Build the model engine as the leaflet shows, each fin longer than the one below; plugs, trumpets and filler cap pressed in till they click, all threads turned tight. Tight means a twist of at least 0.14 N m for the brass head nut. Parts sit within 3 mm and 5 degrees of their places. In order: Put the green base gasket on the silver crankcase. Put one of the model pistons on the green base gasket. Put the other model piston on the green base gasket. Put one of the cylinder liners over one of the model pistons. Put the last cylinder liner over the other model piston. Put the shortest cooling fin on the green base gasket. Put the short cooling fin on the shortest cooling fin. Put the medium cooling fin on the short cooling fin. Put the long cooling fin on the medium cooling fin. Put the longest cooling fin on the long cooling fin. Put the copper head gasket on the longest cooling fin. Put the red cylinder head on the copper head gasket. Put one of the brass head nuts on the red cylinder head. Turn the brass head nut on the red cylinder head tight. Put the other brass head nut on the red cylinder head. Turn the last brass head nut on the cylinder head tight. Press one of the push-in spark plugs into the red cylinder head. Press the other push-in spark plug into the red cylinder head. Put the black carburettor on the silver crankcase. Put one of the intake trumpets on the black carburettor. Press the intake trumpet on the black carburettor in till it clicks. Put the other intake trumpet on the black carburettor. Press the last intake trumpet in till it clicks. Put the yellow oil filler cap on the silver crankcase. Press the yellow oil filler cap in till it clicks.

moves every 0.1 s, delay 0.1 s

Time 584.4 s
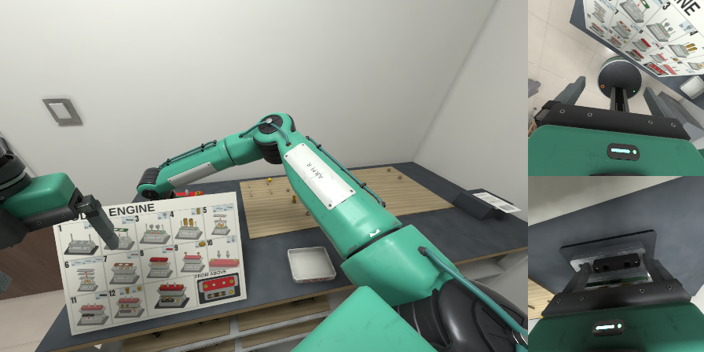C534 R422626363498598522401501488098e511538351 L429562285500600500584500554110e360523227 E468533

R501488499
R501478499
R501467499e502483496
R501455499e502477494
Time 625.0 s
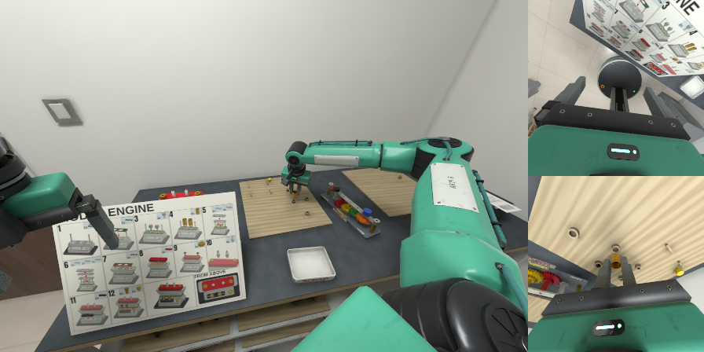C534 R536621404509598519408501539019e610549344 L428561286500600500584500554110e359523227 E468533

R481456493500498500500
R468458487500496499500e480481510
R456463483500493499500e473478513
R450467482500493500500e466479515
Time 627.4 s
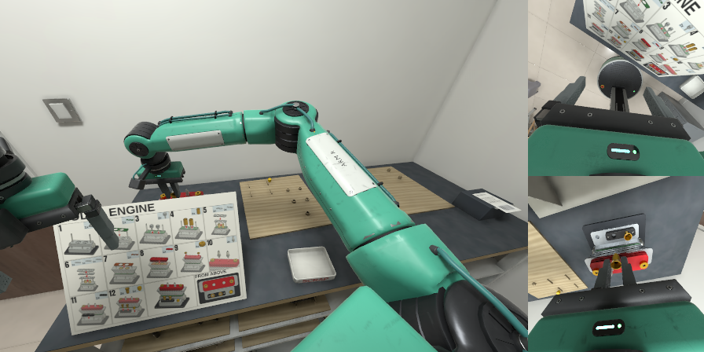C534 R426596364498598520401500487019e521532354 L429562285500600500584500554110e360523227 E468533

R502529499
R502528500e497513502
R501525500
R501519499
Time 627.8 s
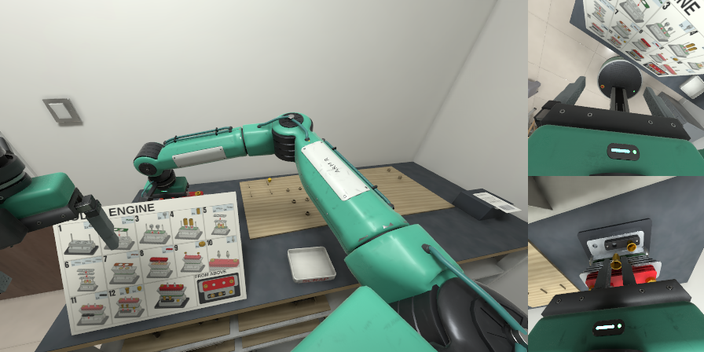C534 R426609364497598520401500487019e520538355 L429561285500600500584500554110e360523227 E468533

R501512499
R501505499
hold
R501499500
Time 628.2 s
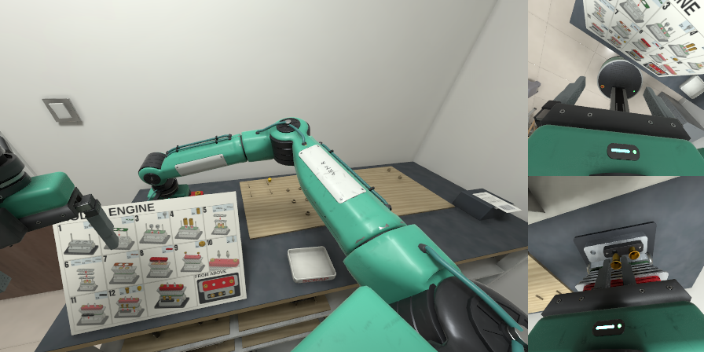C534 R426616364497598520401500487019e520542355 L429561285500600500584500554110e360523227 E468533

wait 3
R502499500
R503499500
hold
hold
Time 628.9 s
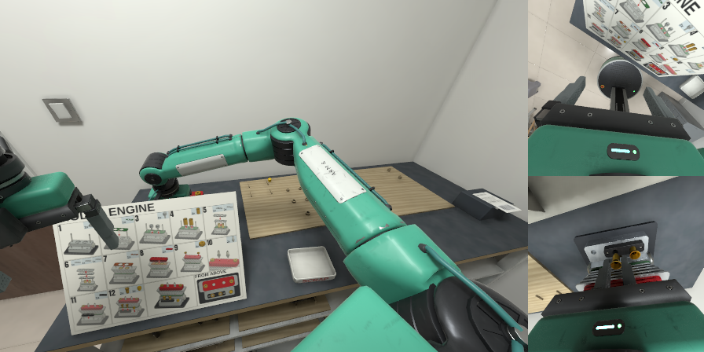C534 R426616364497598520401500487019e520542356 L429561285500600500584500554110e360523227 E468533

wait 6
R501504499501500500500
R501507499502500499500
R501507499
R501505499
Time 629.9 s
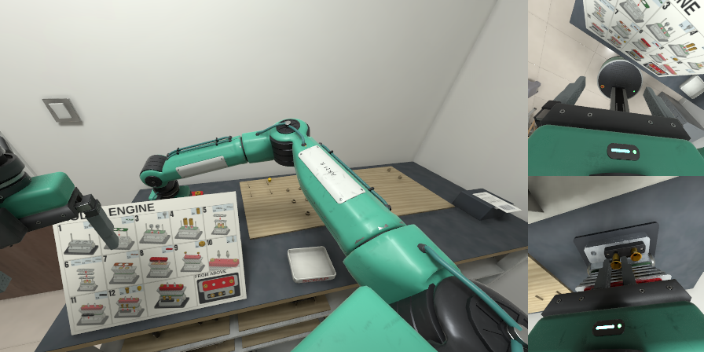C534 R426617364498598521401501487019e519542356 L429561285500600500584500554110e360523227 E468533

hold
R501500500
hold
hold
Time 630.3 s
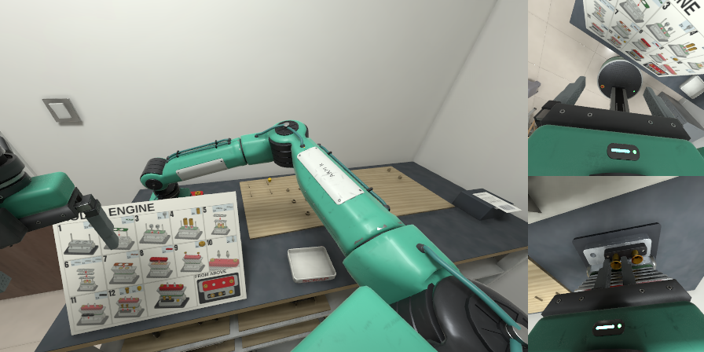C534 R427619364498598521401501487019e519543356 L429561285500600500584500554110e360523227 E468533

R501501499
R501502499500500500510
hold
R501500500
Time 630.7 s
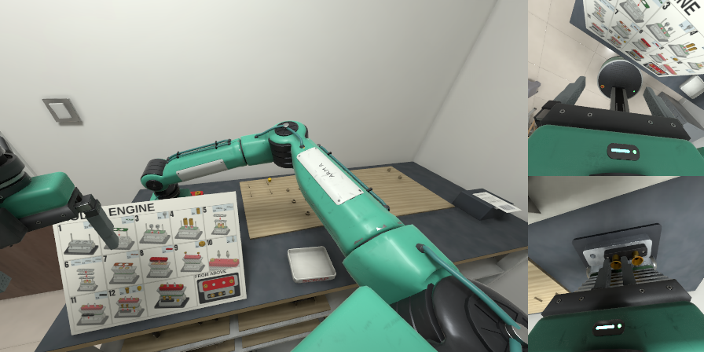C534 R427620364498598521401501487028e519544356 L429561285500600500584500554110e360523227 E468533

hold
hold
R501494501
R500489503
R500489503
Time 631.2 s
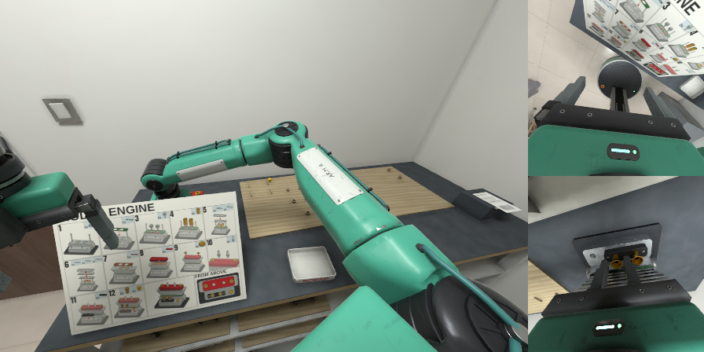C534 R427619364498598521401501487029e519543356 L429561285500600500584500554110e360523227 E468533

R501491502
R501494501
Re498498499
hold
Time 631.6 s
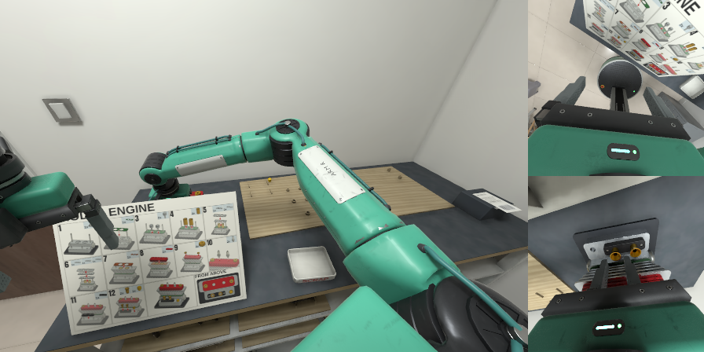C534 R426616366498598521401501487029e519542356 L429561285500600500584500554110e360523227 E468533

R501499500500500500483
hold
hold
hold
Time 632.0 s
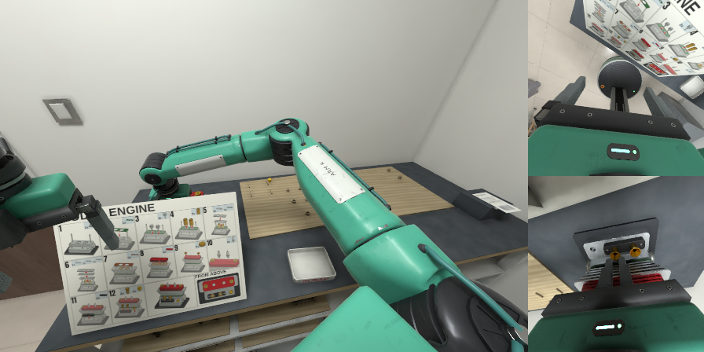C534 R426616366498598521401501487012e519542355 L429562285500600500584500554110e360523227 E468533

hold
R501502499
R501506499
R501508499
R501508500
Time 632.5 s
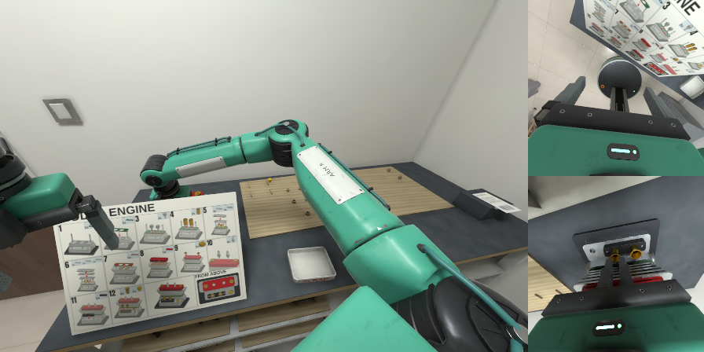C534 R426618366498598521401501487012e519543355 L429562285500600500584500554110e360523227 E468533

R501509500
R501512500
hold
hold
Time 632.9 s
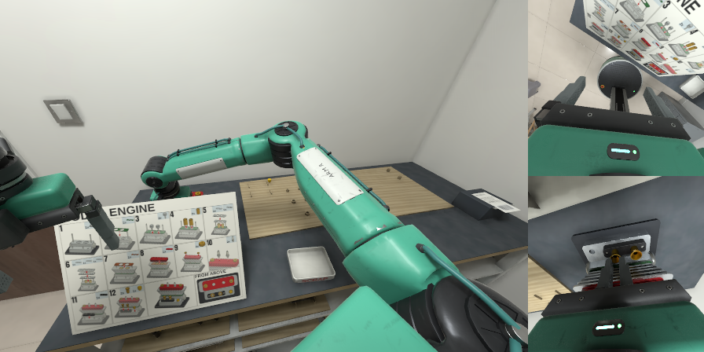C534 R426618366498598522401501487012e518544356 L428562286500600501584500554110e359524227 E468533

R501507500
R501503500
R501500500
R501497500500500500517
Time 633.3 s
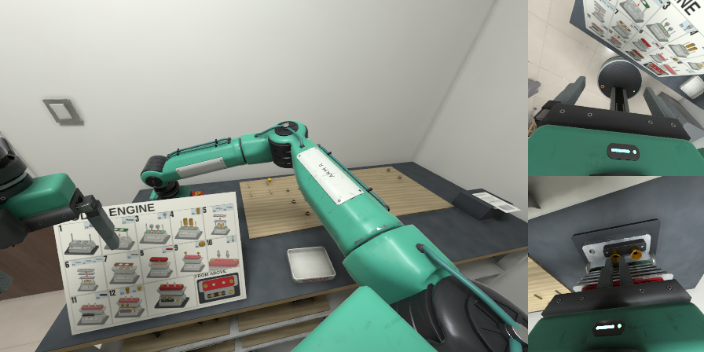C534 R426618366498598521401501487012e519543356 L428562286500600500584500554110e359524227 E468533

hold
hold
hold
hold
